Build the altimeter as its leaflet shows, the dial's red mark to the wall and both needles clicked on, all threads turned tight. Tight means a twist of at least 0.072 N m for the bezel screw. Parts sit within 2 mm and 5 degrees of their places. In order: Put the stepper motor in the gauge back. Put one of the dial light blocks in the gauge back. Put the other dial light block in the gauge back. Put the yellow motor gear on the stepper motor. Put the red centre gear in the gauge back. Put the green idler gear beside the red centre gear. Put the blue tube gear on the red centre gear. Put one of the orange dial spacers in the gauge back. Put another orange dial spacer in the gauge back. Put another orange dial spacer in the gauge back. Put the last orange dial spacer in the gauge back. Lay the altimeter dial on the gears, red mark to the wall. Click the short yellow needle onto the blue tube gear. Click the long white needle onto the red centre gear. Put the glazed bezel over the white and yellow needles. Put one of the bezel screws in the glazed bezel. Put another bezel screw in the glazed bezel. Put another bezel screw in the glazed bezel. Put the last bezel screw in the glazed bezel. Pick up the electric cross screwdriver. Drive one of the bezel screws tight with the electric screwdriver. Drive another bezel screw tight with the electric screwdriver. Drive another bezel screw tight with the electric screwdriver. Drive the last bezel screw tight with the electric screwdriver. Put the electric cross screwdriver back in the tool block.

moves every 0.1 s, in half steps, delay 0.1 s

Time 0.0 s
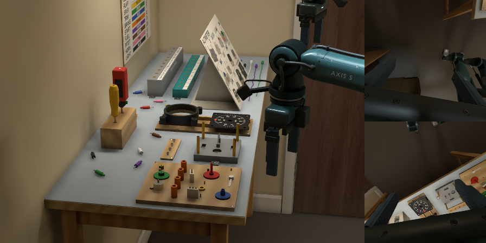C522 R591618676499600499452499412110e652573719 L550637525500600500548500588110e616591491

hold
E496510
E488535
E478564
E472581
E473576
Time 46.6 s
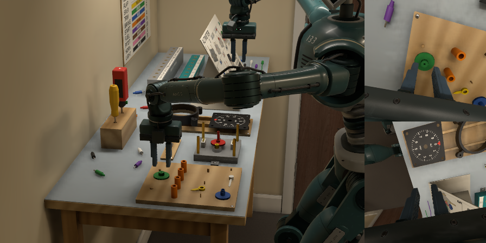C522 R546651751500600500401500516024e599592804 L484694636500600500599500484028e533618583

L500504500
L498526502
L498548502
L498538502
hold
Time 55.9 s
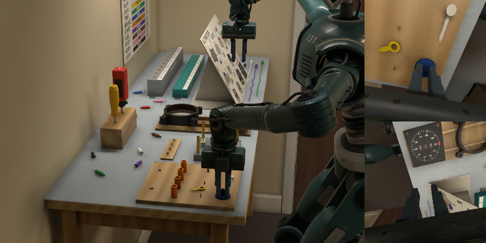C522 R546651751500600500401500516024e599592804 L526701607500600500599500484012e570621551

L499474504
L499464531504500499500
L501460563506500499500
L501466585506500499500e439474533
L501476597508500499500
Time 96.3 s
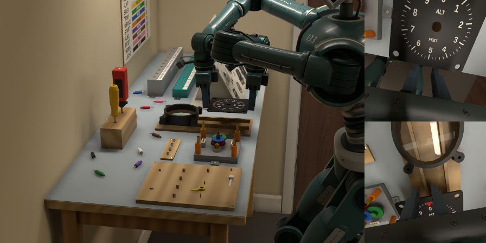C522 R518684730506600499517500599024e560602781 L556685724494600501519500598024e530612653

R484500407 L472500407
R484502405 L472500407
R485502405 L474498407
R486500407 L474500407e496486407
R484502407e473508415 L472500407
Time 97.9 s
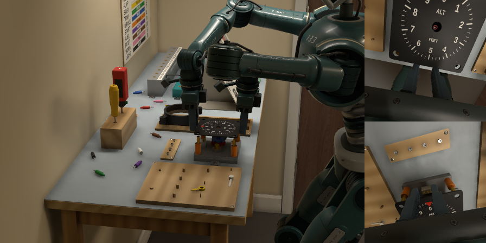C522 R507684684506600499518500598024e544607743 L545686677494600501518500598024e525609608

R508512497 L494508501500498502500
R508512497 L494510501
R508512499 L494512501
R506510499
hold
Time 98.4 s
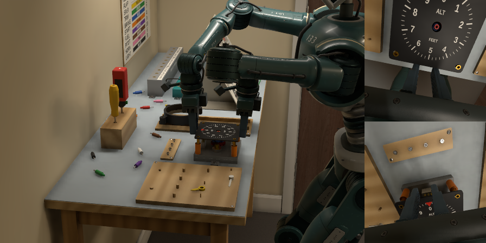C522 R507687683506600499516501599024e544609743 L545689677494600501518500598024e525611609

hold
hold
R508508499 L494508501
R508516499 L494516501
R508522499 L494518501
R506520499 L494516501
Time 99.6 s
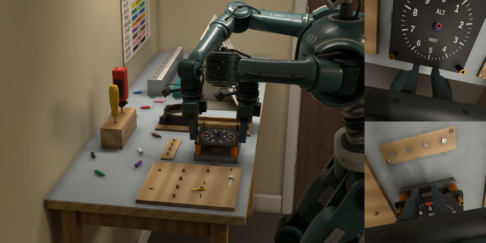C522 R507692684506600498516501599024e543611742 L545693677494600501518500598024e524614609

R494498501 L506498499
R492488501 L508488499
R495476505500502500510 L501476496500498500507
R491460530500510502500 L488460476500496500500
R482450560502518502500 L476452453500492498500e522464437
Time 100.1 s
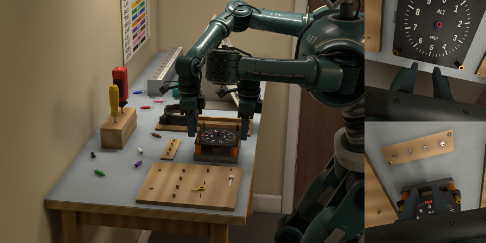C522 R505688685506600498518500598031e543611742 L545689676493600501516500599031e524612609

R474466584502526502500 L462466432500486498500
R472492596500530502500 L453488417497480496500
R469504603500532502500 L450502411499478496500
R470506605502534502500 L448508412500480498500
R471506602502534502500 L450512413500480498500
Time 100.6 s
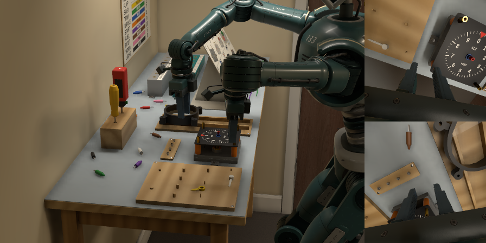C522 R499683707504600498540500592034e548606758 L535684658496600501502500600031e534609585

R470506605502532502500 L450514411497478496500e551514430
R470506605503532504500 L450516411497480496500e551510440
R470506605503532504500 L450516413500480498500e550510449
R470506605502532502500 L450516413500480498500
R471506601502532502500 L451516417500480498500
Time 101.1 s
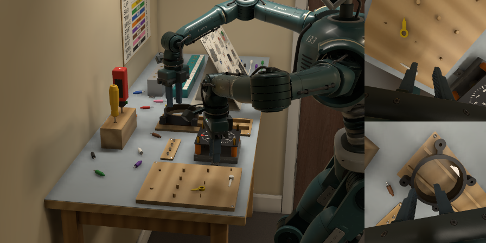C522 R491684736501600499567500574034e553608771 L521688634499600500483500599031e548613566

R474516586502528502500 L459524428500484498500
R481524564502520502500 L468530445500488500500
R490518534502510502500 L482522469500492500500
hold
R500500502
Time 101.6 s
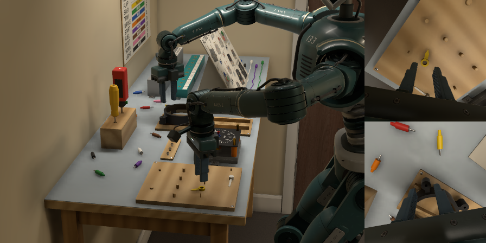C522 R485688756500600500581500558034e554613775 L511694617500600500470500595031e555617559

hold
hold
hold
L500520500500502500500
L502538502
L502542500
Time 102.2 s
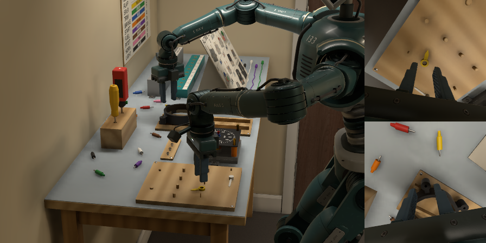C522 R485688756500600500581500558034e554613775 L511695617500600500470500595031e555618560

L502534500
L500518500
L500506500
hold
L500500500500500500478
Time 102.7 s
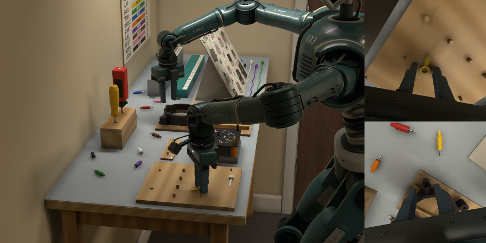C522 R485688756500600500581500558034e554612775 L512702617500600500470500596031e554620560

hold
hold
hold
hold
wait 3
L500488500
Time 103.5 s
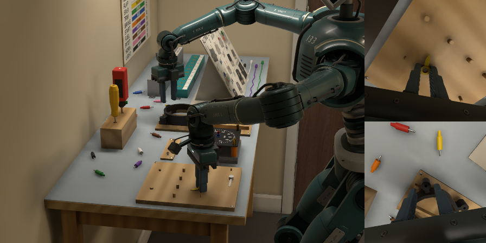C522 R485688756500600500581500558034e554613775 L512702617500600500470500596018e554620561

L503474504500502500500e502486500
L506460521498506502500
L510454545499510504500
L516462568499514504500
L519474586499518506500
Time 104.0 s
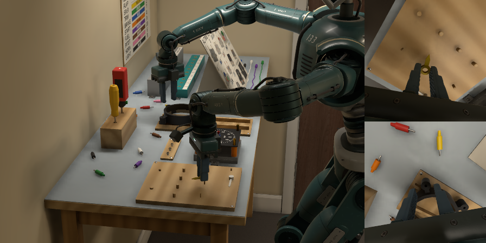C522 R485688756500600500581500558034e554612775 L512696620499600500473500596018e553617561

L520480592497520507500e446480552
L520480594499520506500e444478565
L522480594499520506500e448482564
L522482592501520508500e453484569
L520482594501520508500
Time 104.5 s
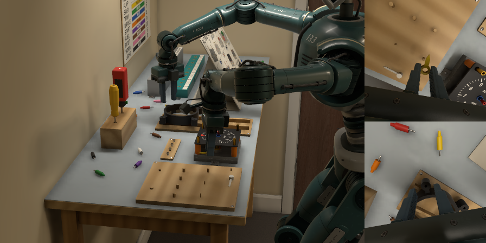C522 R485689756500600500581500558034e554612775 L519688646492600498492501600018e538612577

L521480596501520508500
L523482596501522506500
L522486592501520506500e470486584
L518502578501516506500
L513516561501514506500
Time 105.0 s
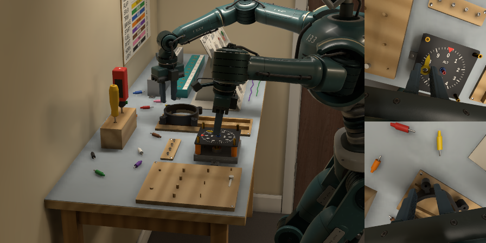C522 R485689756500600500581500558034e554612775 L525683672485599501512501599018e527608600

L508514535
hold
L500500500
hold
hold
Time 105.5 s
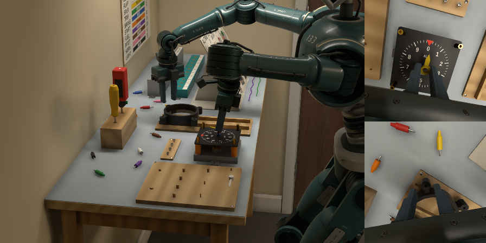C522 R485688756500600500581500558034e554612775 L527686681482598502518501598018e525609608

L498506498502500500500
L496510499
L498512498
L502512498500500498500
L502508500
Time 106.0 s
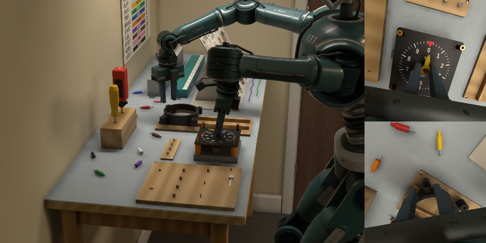C522 R485688756500600500581500558034e554612775 L526688681483598503518500598018e525610608

hold
L500500500
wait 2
L502502500
L502504500500500502500
L502506500
hold
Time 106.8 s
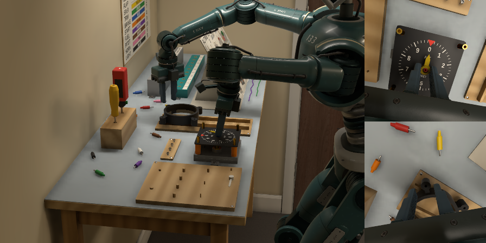C522 R485688756500600500581500558034e554612775 L527689681483598504518500598018e525611608

L500504498
L498504498
hold
L496504501
hold
L496502501500500498500
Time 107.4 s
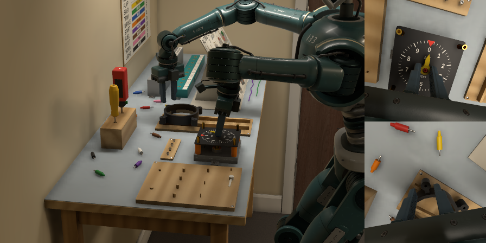C522 R485688756500600500581500558034e554612775 L526689681483598504518500598018e525611608

L498500500498500490500
L500500500497500482500
R498500500 L502502500496500478500
L502502500496500478500
hold
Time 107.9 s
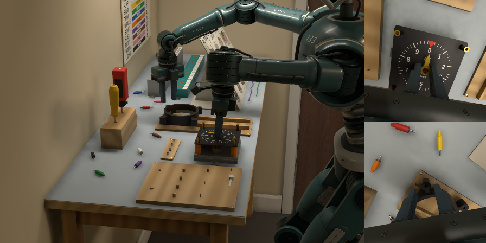C522 R485688756500600500581500558034e554612775 L526690681494600501518500598018e525613608

L502500500499502496500
hold
L500500500
L500502500
L500512500
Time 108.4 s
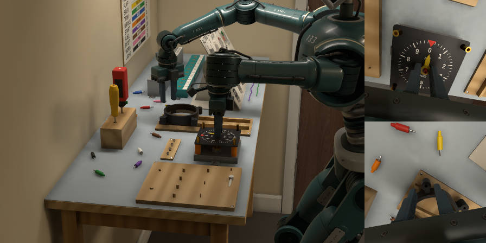C522 R485688756500600500581500558034e554612775 L526690681500600500519500598018e524614608

L500520500e499502504
L500520498
hold
hold
hold
L500508498
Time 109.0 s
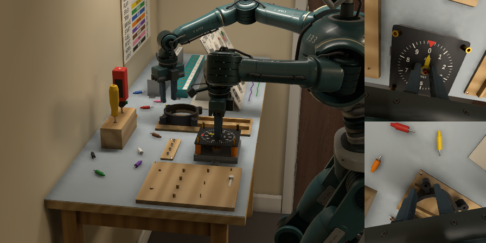C522 R485688756500600500581500558034e554612775 L526690681500600501519499598018e524614608

L500500498
L500496500
L500492500
hold
hold
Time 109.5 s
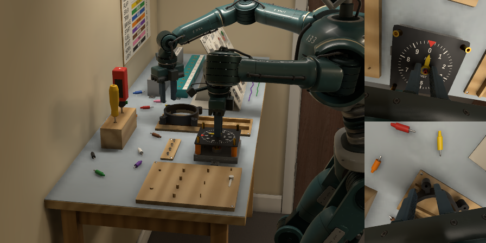C522 R485688756500600500581500558034e554612775 L526690681500600500519500598018e524613608

hold
L500504500
L500508500
hold
hold
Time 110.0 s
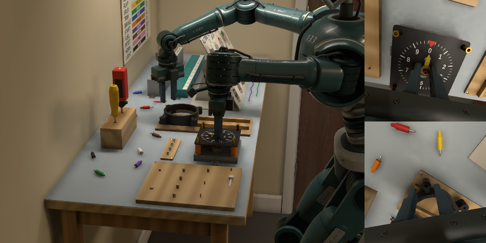C522 R485688756500600500581500558034e554612775 L526690680500600500519500598018e524614608

hold
L500500500500500502510
L500500500500500500508
L500500500500500500500
hold
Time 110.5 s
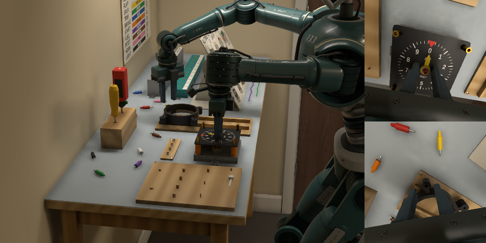C522 R485688756500600500581500558034e554612775 L526690680500600500519500598026e524614608

L500494500
L500480500
L503468491500506500500
L504462477500520500500
L505470459500538500500
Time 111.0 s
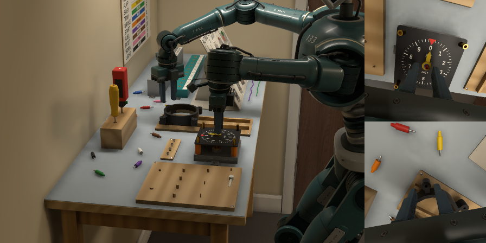C522 R485688756500600500581500558034e554612775 L526685679499600500522500597026e525612607

L508488440500556500500
L510504427500566500500e524500431
L511510421500570500500e531502423
L511512423500570500500e536504425
L509514425498570500500
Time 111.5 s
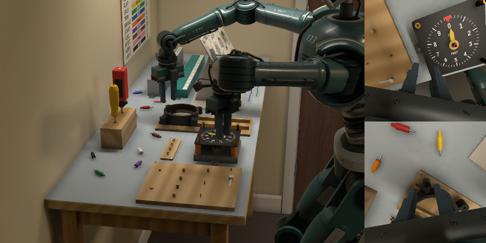C522 R485688756500600500581500558034e554612775 L529684661500600501572500570026e531610589

L510514427498572500500
L510518427498572500500
L511520425498570500500
L511520425500570500500
L509522435500562500500
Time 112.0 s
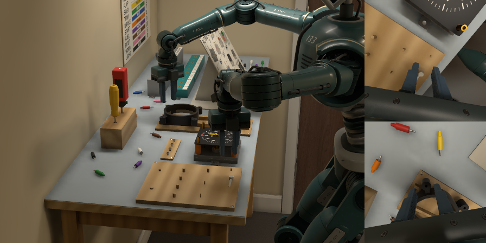C522 R485688756500600500581500558034e554612775 L531688642500600500599500516026e543614570

L506530452498546500500e535510468
L503526473498526500500
L500512490
L500502498500502500500
hold
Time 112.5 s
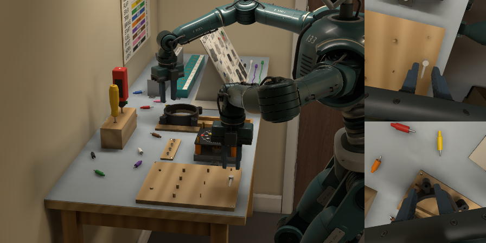C522 R485688756500600500581500558034e554612775 L533694631500600500598500480026e552617562

hold
L500520502
L500538502
L502540500
L500530500
L500516500
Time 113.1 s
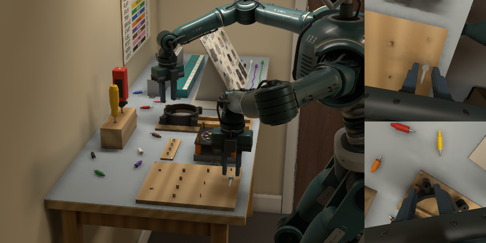C522 R485688756500600500581500558034e554612775 L533700632500600500598500480026e551620563

L500506500
hold
L500500500500500500474
hold
hold
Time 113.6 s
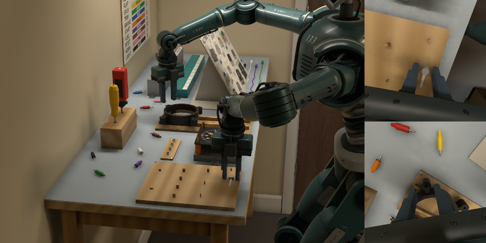C522 R485688756500600500581500558034e554612775 L533702632500600500598500480021e550621563

hold
hold
hold
L500488500
L500474502500502500500
L500460512498510500500
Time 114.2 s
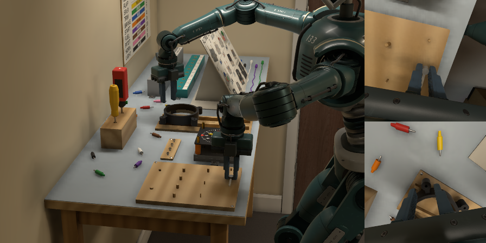C522 R485688756500600500581500558034e554612775 L533701632500600500598500480013e550620563

L498450525496520501500
R500500500 L495452539494536501500e462468539
L495460552490550502500
L492464560491558506500
L493466562493560505500
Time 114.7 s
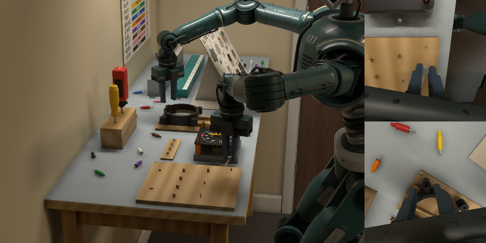C522 R485688756500600500581500558034e554612775 L532689640498600496589500455013e543613571

L493472562493558507500
L491478563493558509500e463474567
L491486565495558509500e469478564
L491492565495558509500e472486562
L491496563498558511500e478494559
